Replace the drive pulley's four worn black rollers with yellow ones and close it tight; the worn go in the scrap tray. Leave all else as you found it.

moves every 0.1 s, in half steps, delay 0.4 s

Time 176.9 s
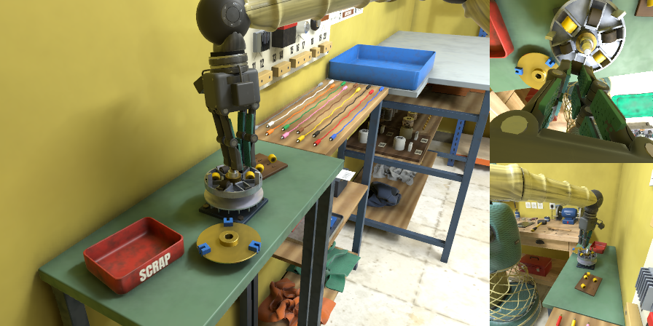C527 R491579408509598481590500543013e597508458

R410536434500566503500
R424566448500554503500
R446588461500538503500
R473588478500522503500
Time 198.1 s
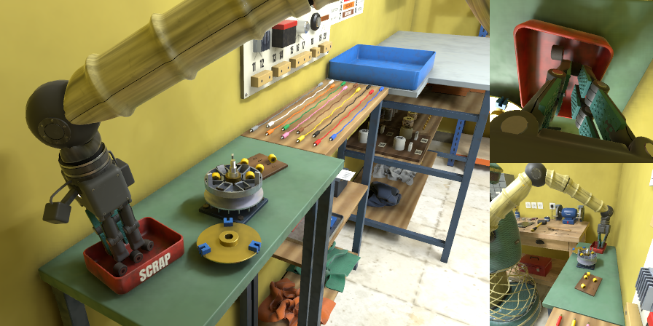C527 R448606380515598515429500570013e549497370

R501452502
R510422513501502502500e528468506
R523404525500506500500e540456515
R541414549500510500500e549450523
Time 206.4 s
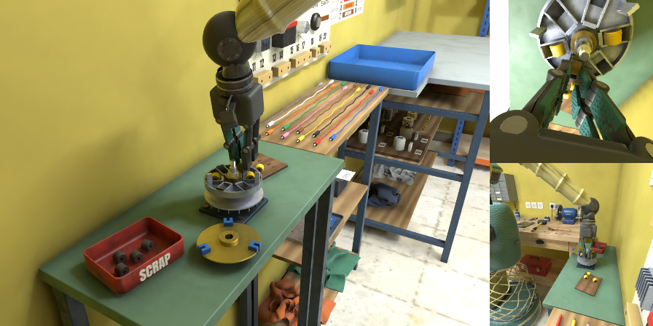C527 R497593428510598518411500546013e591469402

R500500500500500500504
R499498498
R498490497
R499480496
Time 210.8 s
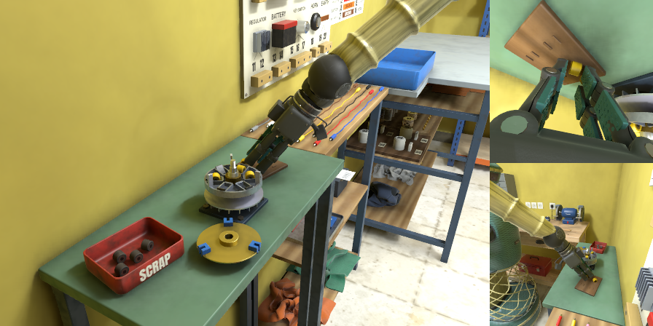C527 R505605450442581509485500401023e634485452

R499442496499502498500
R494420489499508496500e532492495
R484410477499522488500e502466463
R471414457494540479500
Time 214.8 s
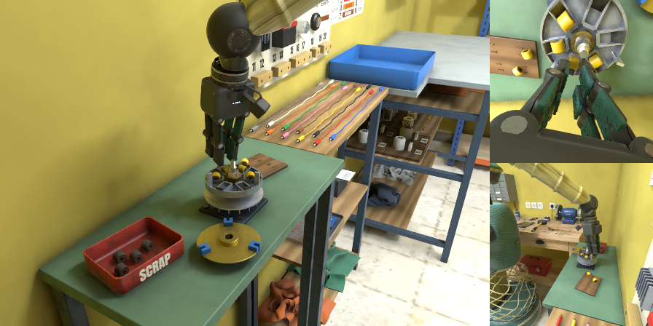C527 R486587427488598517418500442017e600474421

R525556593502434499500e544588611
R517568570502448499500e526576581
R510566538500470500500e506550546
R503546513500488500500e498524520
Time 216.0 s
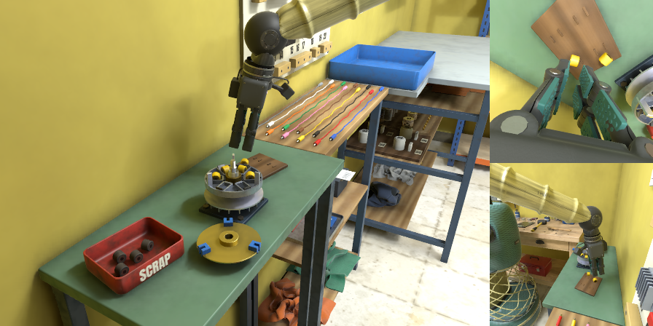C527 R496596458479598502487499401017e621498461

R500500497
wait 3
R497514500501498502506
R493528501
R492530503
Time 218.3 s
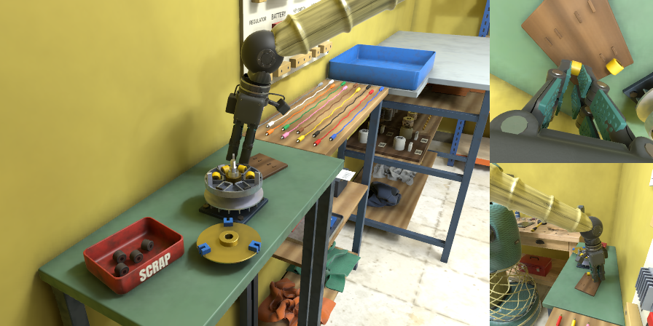C527 R494605458479598503488500401013e617501461

R491410433502452499500e509494498
R489430405499428498500e494508505
R487460386499412498500e478518507
R485484377500404500500e461526508
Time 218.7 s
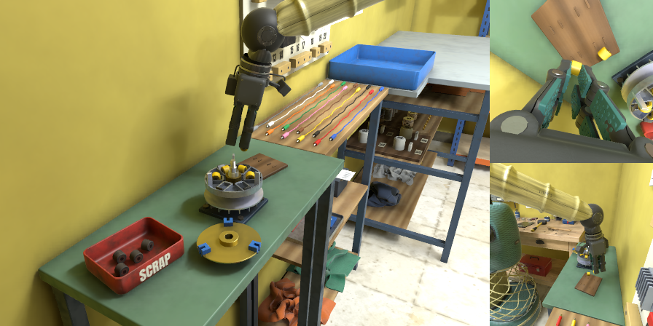C527 R494591455478598501495500400013e620499461

R484496373500402500500e445530505
R484504380499406498500e439530500
R488520410499432498500
R491534446498462501500
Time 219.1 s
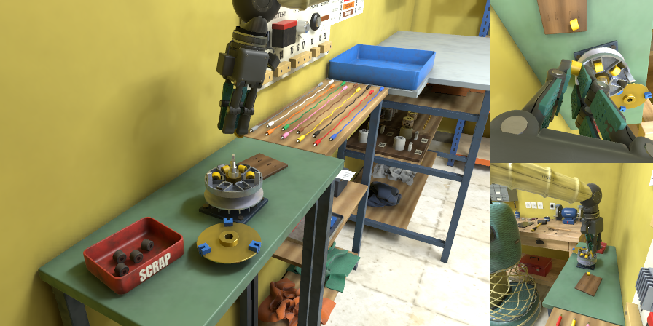C527 R491578434482598490549501413013e619499461

R497526477498484501500
R499510493
hold
R500500497
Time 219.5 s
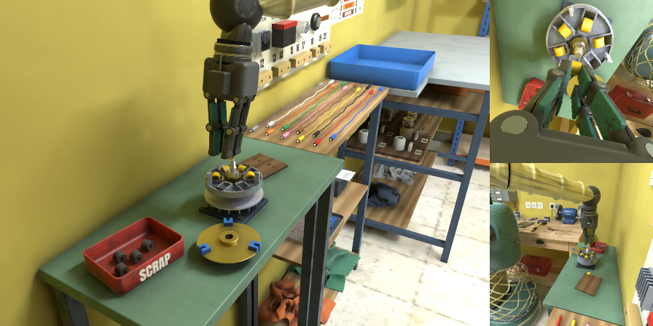C527 R488582411491598482590500457013e606505460

hold
hold
R496516498500506500500
R491534495500512500500
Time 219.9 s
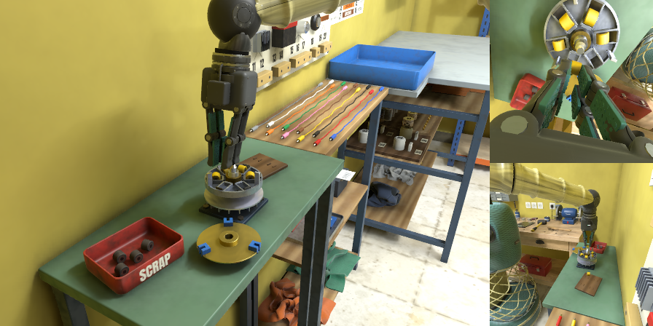C527 R488583410491598481591500458013e605505460

R492536493500512500500
R496526495
R499520496
R498518497
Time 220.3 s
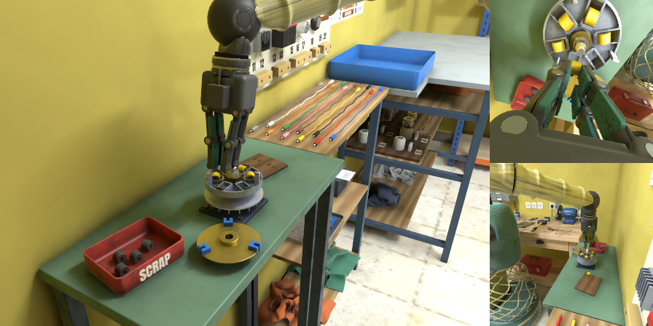C527 R487587410490598482589500454013e604506460

R499512498
hold
hold
hold
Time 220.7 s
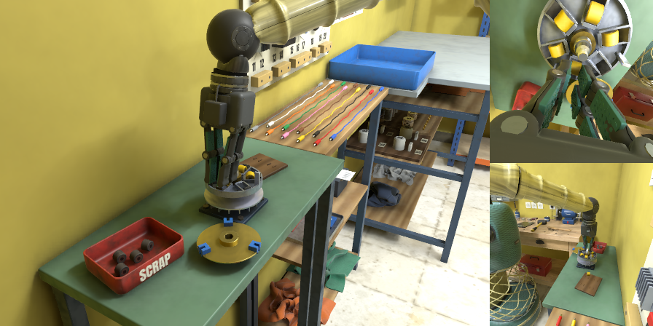C527 R486592409490598482588500452013e602506459

R499500498500502500510
R499500498500502500504
R500498500
R501490502e502506506
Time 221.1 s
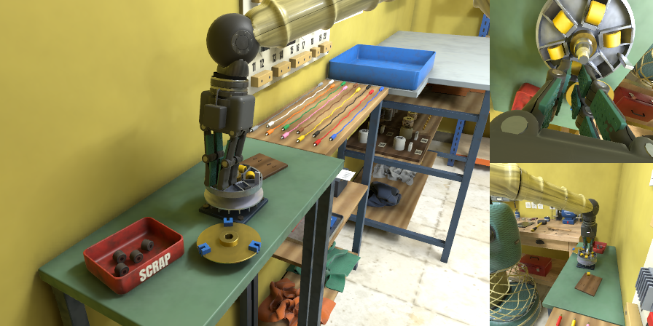C527 R486592409490598482588500452013e602506460

R502482503e507502505
R504468505
R505456509
R513446526498498501500
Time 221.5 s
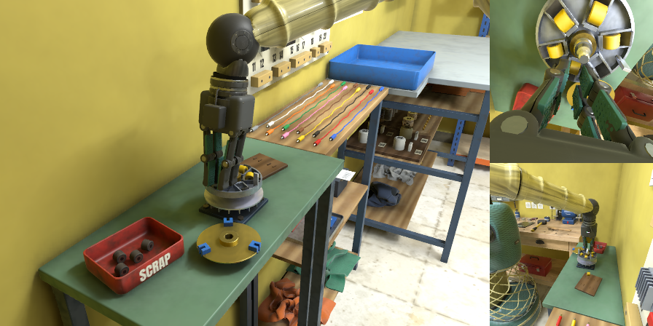C527 R486592409490598482587500451017e602507460

R521446550496498501500
R529468576492498503500e558526541
R533496594491498505500e563546555
R536518601489498506500e563554555
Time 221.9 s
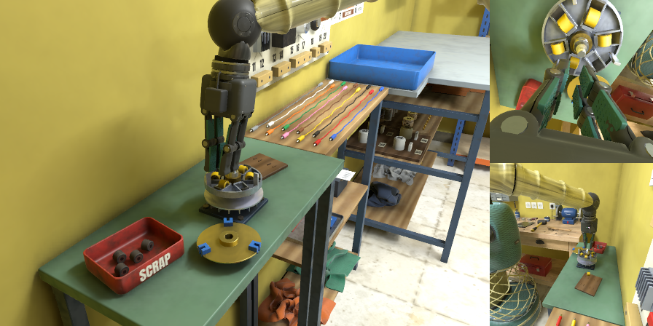C527 R488583412489598482588501452017e607505461

R534532595491498505500e560556550
R529550579492498503500
R521566562494500502500
R513564536496500501500
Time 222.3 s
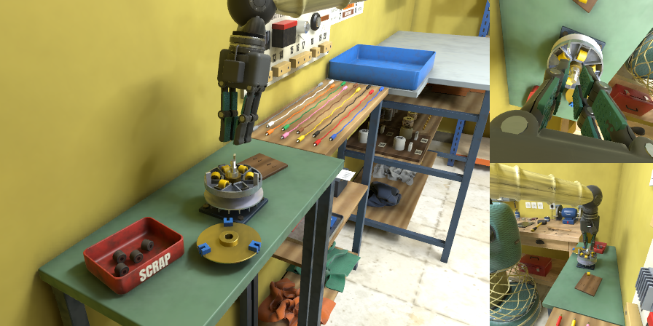C527 R494579429487596476588500453017e617510468

R506550513
R501526502
hold
R502498499
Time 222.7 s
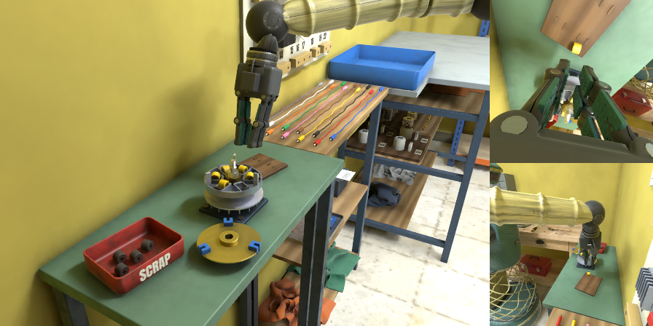C527 R500591445484594470588500453017e627522477

hold
hold
hold
R496512495500500500506
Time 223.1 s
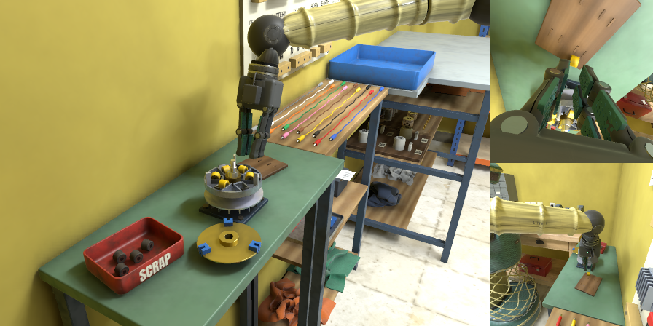C527 R500596446484594469589500454017e628525479

R493526491
R493530488
R495526491
R497520492
R497516492e495510504
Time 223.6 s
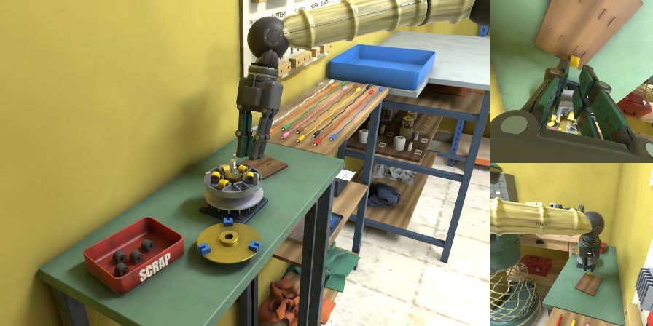C527 R500598445484594469589500454020e627525479

R498510494
hold
hold
hold
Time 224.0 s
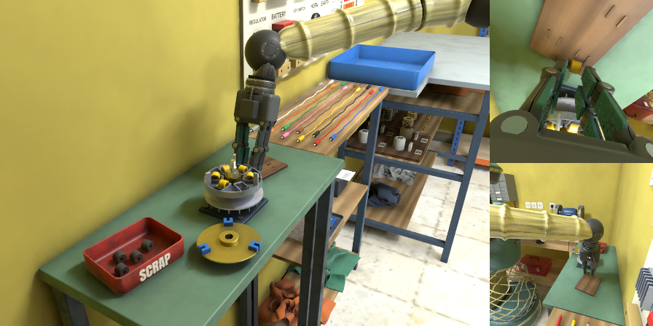C527 R499604444484594470589500454023e625526479

R500498497501500502477
hold
R500500500500500500500
hold
R500490500
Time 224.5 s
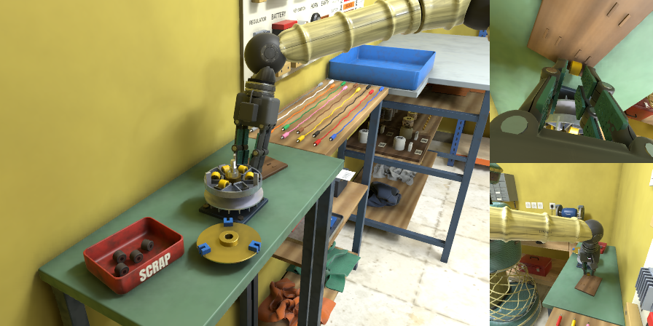C527 R499605443484594470589500454023e625527479

R502470499
R499444493500496500500
R499420486502490499500
R498410471504474499500e485470481
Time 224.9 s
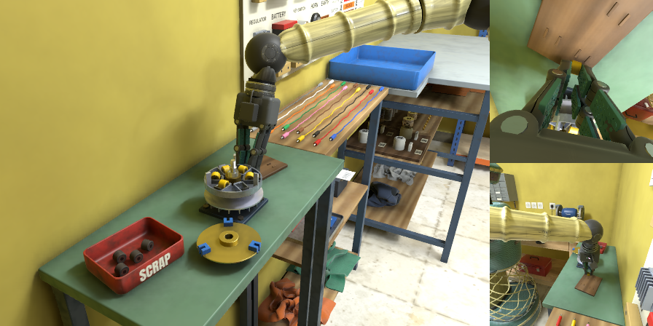C527 R499605443484594470589500454013e625527479

R495412448508452497500e463470476
R493432427510434497500
R491458411512420499500
R493482407512416499500
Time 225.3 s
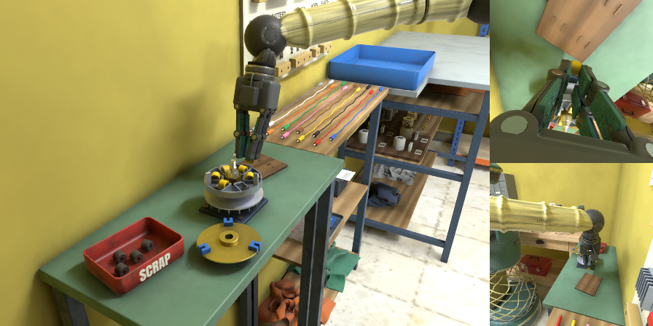C527 R499591441486594470591501459013e624521476

R492496409511416501500e427490466
R493512427508432501500e443500476
R497528451506460501500
R501528476501482502500
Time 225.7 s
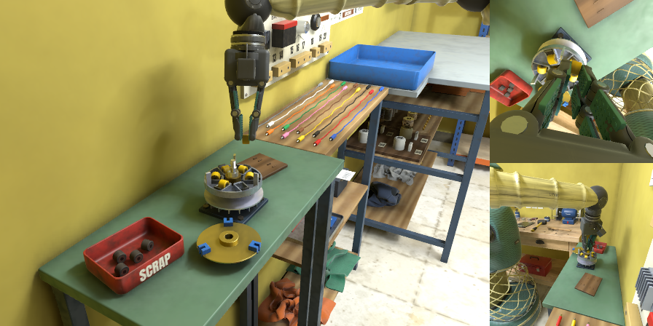C527 R497578425502597474599501511013e611515469

R502514493
hold
hold
R498518491500506500500
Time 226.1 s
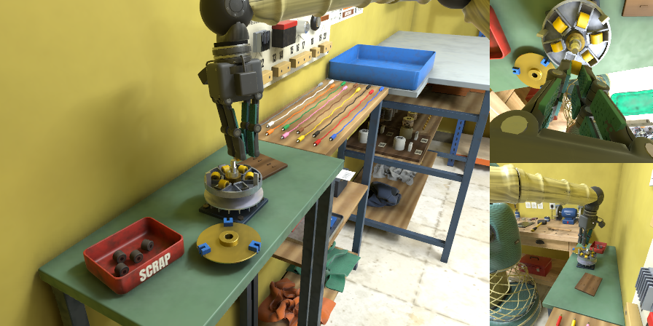C527 R496582411511598483586499551013e602515465

R499534488500512500500
R500536490500510500500
R501526492
R502522493
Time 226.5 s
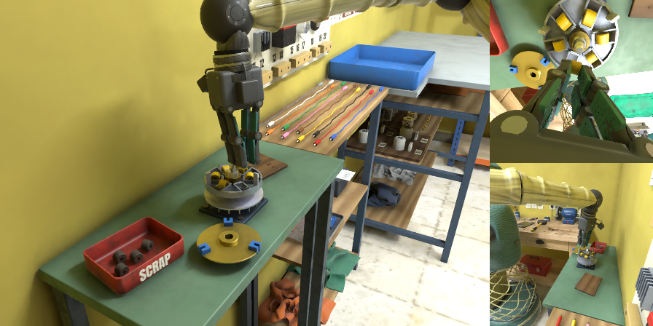C527 R496583411510598482586500551013e601515465

R501518494
R500510497
hold
hold
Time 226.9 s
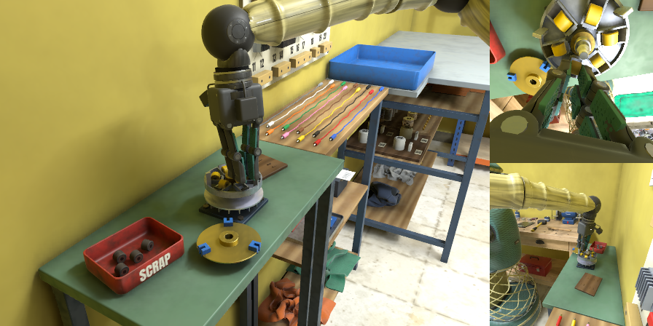C527 R496590409510598482589500547013e601516466

R500500500500502500510
R500500500500502500504
R500498500500500500500
R500490500
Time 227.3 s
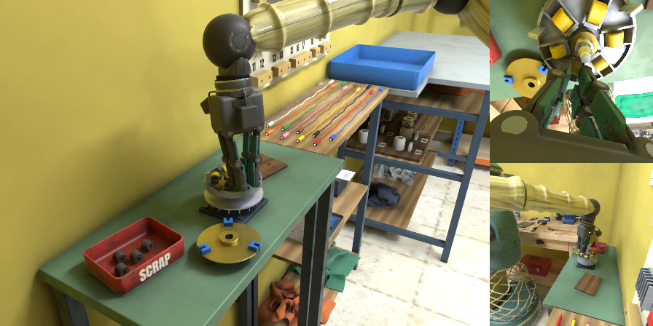C527 R496592408510598482588500547013e600517466

R498480501e503500500
R497468505e502496499
R495458504e502488493
R490448485504496502500e495474481
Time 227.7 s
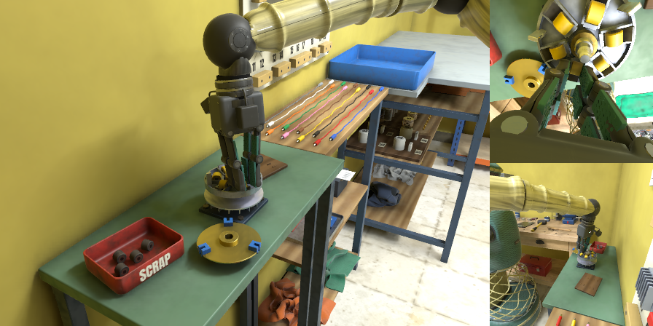C527 R496592409509598481589500546017e601517466

R486448463511494504500e484464470
R483476430516492508500e469460458
R483512407519490511500e459464451
R484544408519490511500e454474452
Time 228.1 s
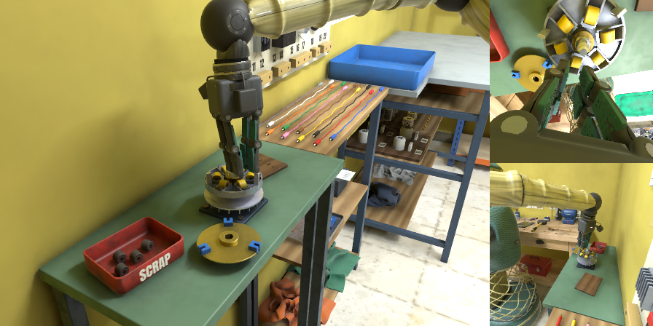C527 R495583408509598482588500547017e601514464

R486558424515492509500e455486459
R494558454508494507500e467498478
R498548478e481508495
R499526496
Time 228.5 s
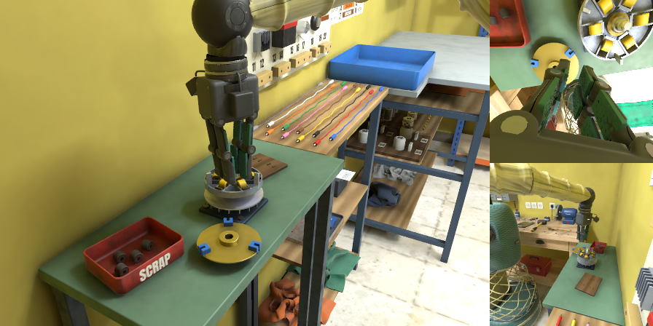C527 R492582393504600494585500552017e595508457

R500510500
hold
hold
hold
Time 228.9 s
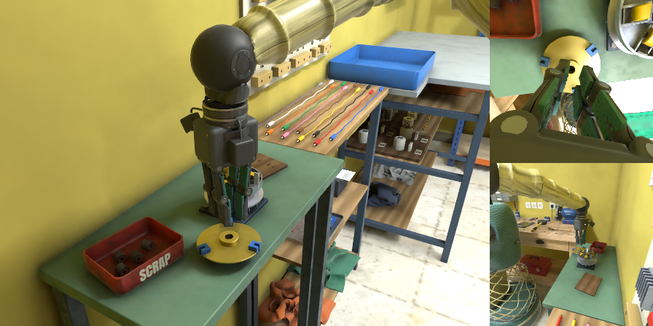C527 R490594385500600500583500555017e587506451

R500510500501500502525
R500520500
R500526497
R499526498
R499524498
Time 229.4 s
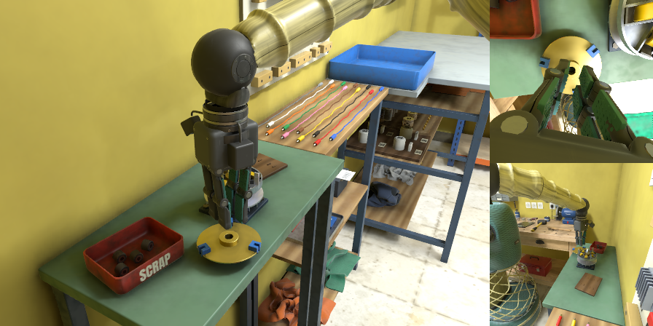C527 R490594385500600499583500555017e587507451

R500522500
R500522500
R500520500
R500512500e495510504
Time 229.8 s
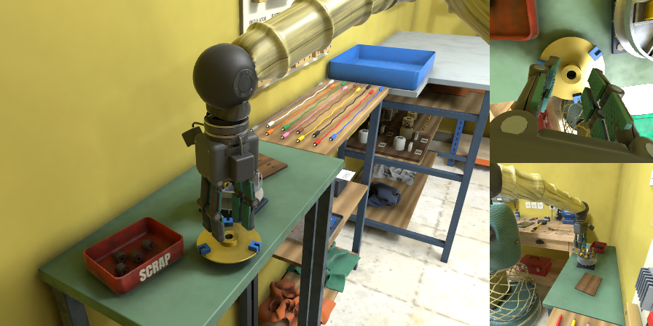C527 R490600385499600500583500555042e585509451

hold
R502500499
hold
hold
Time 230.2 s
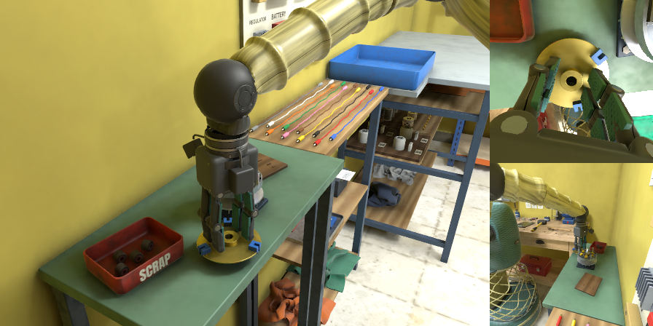C527 R490605385499600500583500555042e584510451

hold
R500500500502500499483
hold
hold
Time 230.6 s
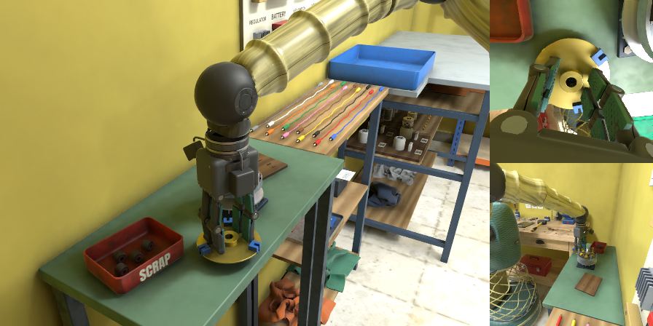C527 R490605385499600500583501555042e584511452

hold
R500492500
R500480500500500500496
R500460500
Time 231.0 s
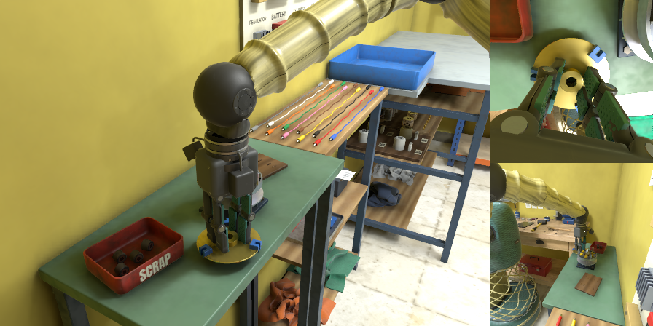C527 R490605385500600501583500555028e584510451

R498442501
R494430512500502500500e518484501
R489424524500504500500e521486504
R483432539500508500500
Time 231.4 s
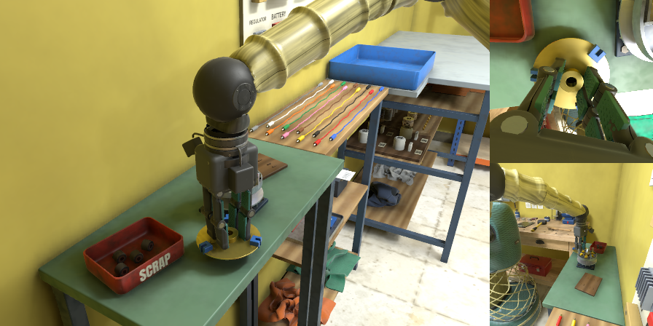C527 R490601385500600500583500555028e585509451

R474448551500512500500
R474468554500512500500
R477488546500508500500
R485496530500506500500
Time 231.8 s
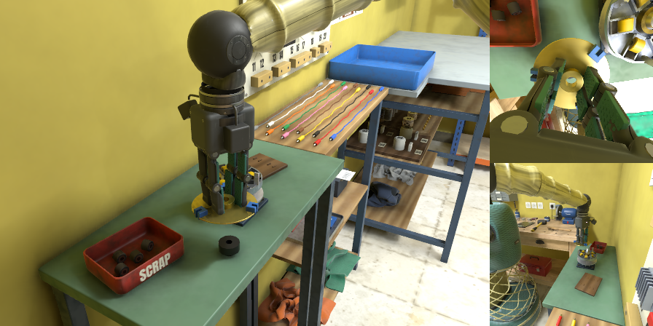C527 R488585390500600500585500552028e590505451

R494498512
hold
hold
hold
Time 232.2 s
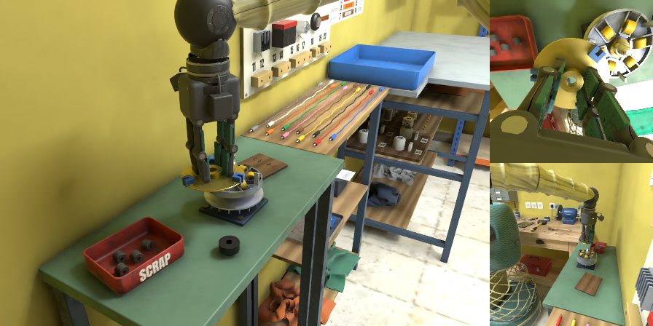C527 R483581400500600499589500546028e590505452

R508498517500502500490
R518498536500506500500e526508523
R528498555500508500500e538512532
R530500561500510500500e542510531
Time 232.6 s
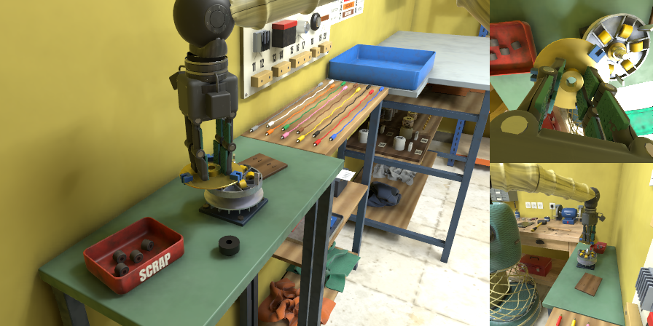C527 R483581400500600500589500546028e591505452

R527500557500510500500e541508529
R524502550502508499500e533508522
R515514529
R505524509501502502500
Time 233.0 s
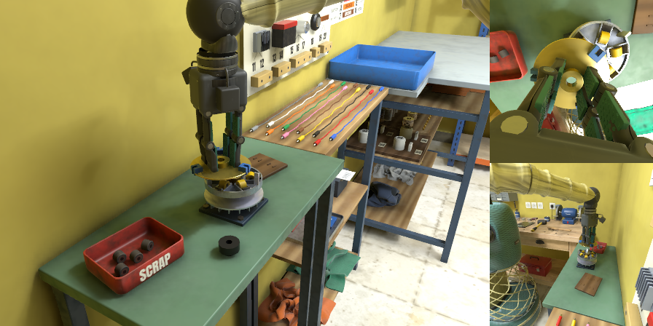C527 R487581410500600500591500542028e596507456

R498516501505500506500
R500504500509500511500
R502500499505500509500
R500504497
